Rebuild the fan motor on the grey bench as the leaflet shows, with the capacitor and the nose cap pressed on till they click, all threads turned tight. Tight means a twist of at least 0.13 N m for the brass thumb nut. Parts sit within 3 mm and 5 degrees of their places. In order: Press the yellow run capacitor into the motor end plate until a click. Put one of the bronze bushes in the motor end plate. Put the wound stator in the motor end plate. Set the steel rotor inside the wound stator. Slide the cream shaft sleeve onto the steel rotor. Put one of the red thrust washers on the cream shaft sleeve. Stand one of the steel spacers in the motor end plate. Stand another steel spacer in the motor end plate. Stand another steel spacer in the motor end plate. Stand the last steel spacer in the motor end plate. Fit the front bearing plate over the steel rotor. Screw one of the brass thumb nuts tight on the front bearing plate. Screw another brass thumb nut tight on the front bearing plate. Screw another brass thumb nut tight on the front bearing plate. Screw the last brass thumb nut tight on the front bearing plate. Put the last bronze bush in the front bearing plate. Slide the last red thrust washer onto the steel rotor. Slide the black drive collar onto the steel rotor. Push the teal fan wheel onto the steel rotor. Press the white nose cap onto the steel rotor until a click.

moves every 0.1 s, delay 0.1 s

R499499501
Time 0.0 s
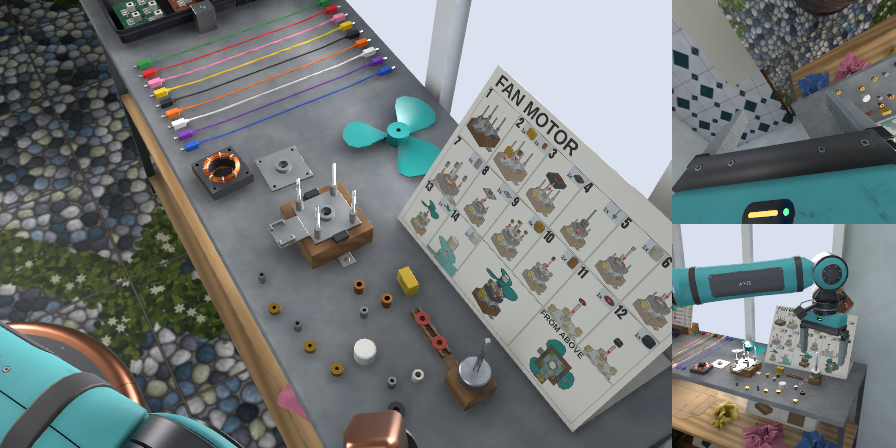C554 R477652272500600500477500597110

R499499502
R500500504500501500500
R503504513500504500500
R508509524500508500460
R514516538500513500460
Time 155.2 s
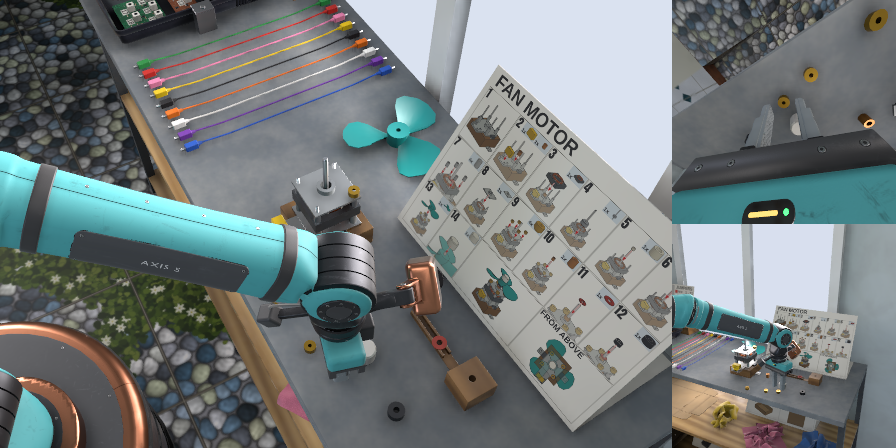C554 R498726353500600500478500597032

R499514500
R499510500
R499505500
hold
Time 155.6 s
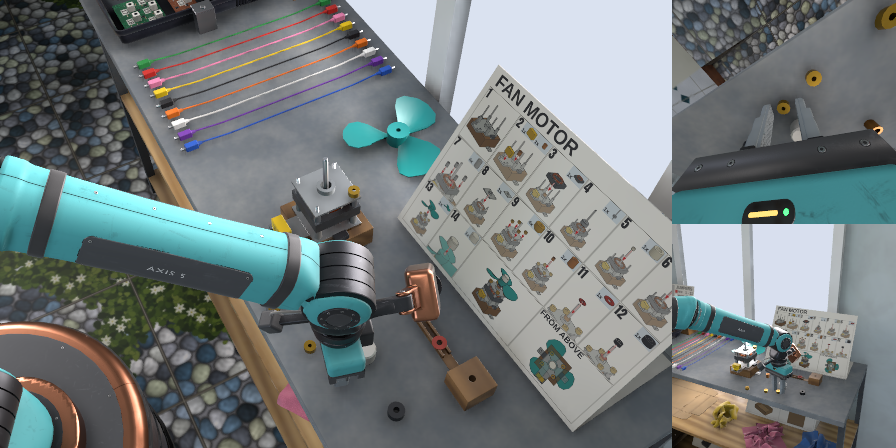C554 R498731353500600500478500597032

hold
R499499500500500500468
hold
hold
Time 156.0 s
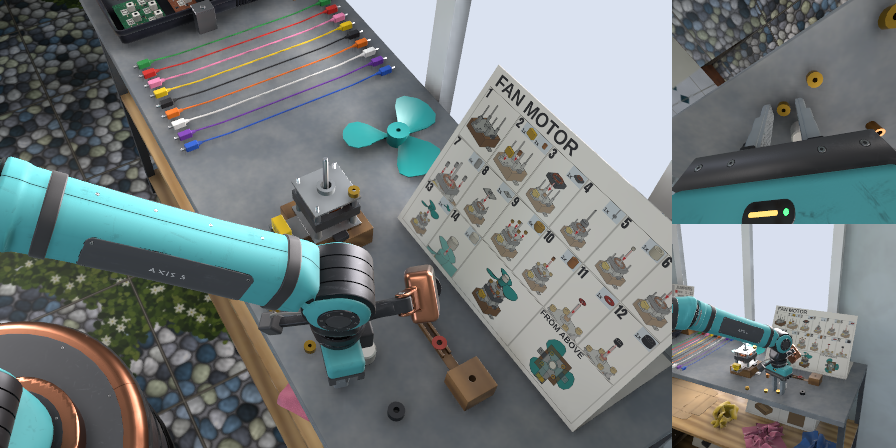C554 R498732353500600500478500597016

hold
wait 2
R499497501
R499493501500499500500
R498483504500495500500
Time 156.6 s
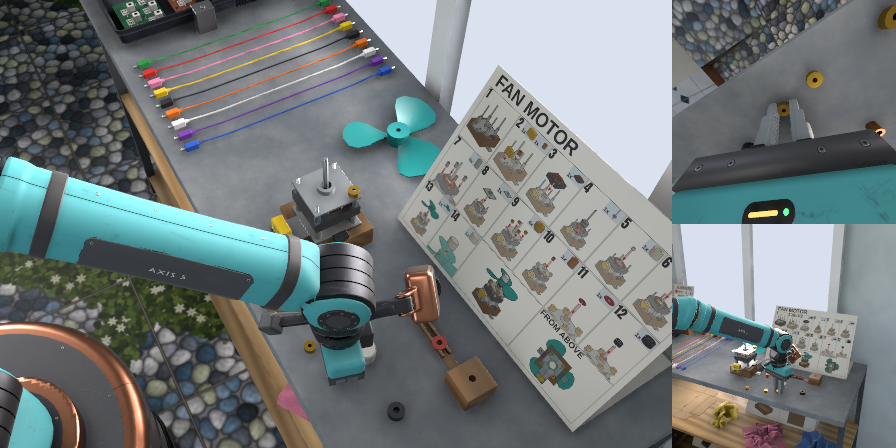C554 R498731353500600500477500597016

R498471507500490500500
R496457514500481499500
R495446520500472500500
R493440528500462500500
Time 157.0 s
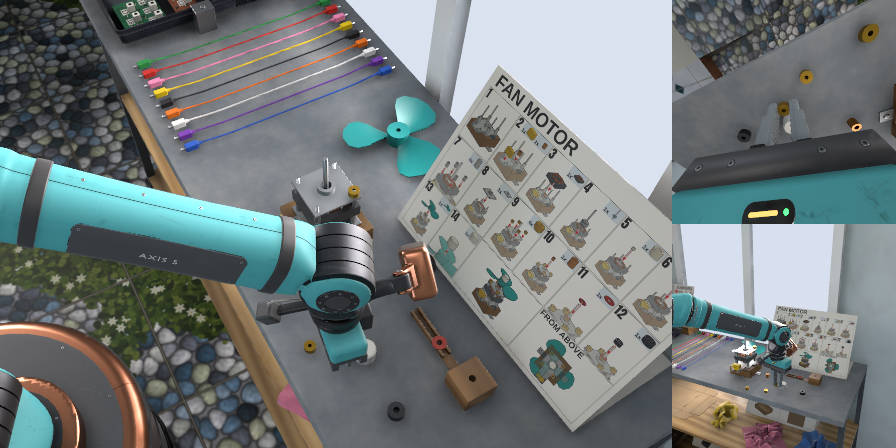C554 R497722355500600500465500594016

R492439532500455500500
R491445535500451500500
R490452536500450500500
R490465537500449501500
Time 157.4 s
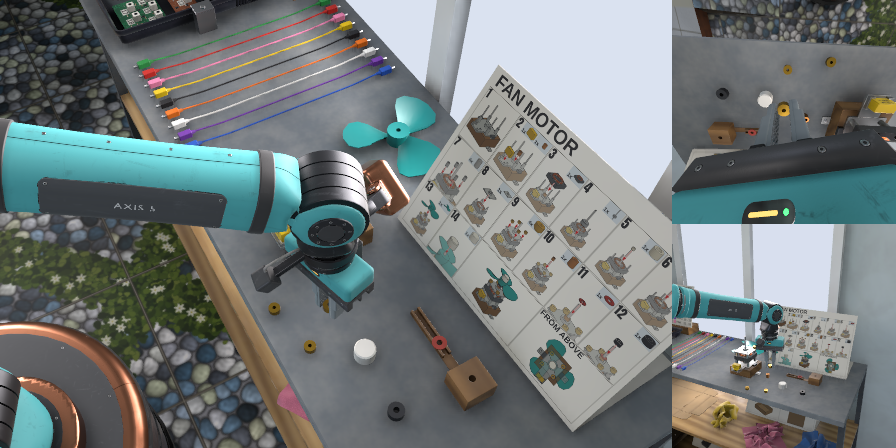C554 R495703365501600500424501566016

R491478537500448501500
R491489538500447501500
R490495538501446501500
R490498538501447501500
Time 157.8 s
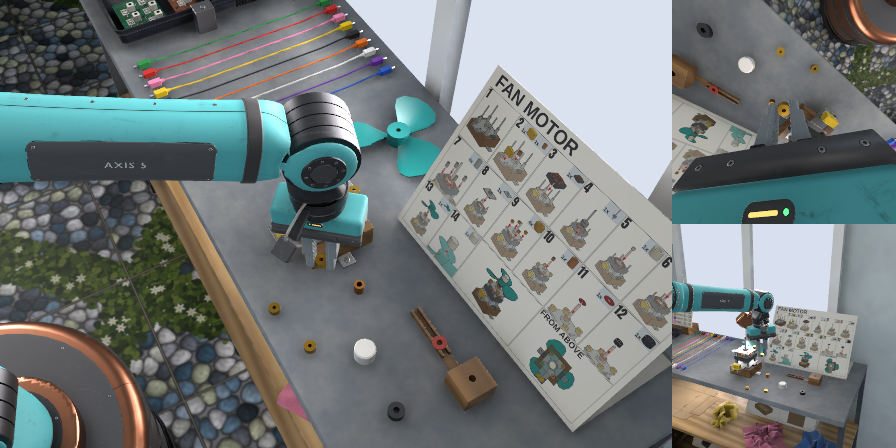C554 R492696377500600499401501512016

R490499538501447500500
R490499538500447500500
R490499538500447500500
R490499538500447500500
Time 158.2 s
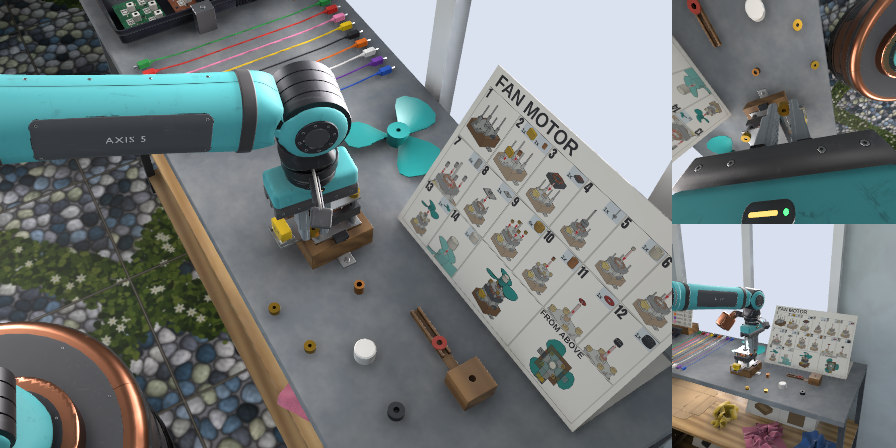C554 R489696391501600500415500447016

R491499538500447501500
R491499537500446501500
R491500537500447501500
R490502537500447500500
